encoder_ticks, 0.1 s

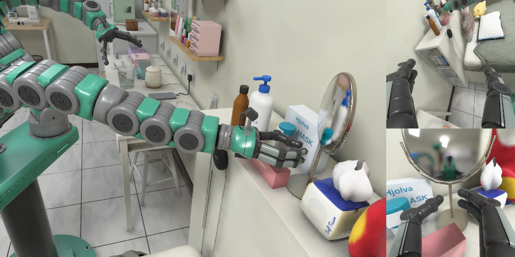R joints -11 16 8 14 -7 -5 86, 1020 -182 557, 100 4 -3, 4 -100 0, 26, tips 0 -22 146, 12 21 146, -12 21 146. L joints 55 -8 20 33 29 21 -23, 401 266 589, 76 -48 -45, -65 -63 -43, 126, tips 0 75 145, 12 -74 147, -12 -74 147. Camera 879 -739 894, -15 85 -50, 97 21 7
1918,2230,2134,2213,1972,1991,3031,26,0,-22,146,12,21,146,-12,21,146,2673,1956,2272,2419,2373,2283,1781,126,0,75,145,12,-74,147,-12,-74,147

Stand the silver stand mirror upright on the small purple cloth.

1917,2232,2135,2214,1972,1988,3030,26,0,-22,146,12,21,147,-12,21,147,2672,1956,2271,2419,2373,2282,1782,126,0,75,145,12,-74,147,-12,-74,147
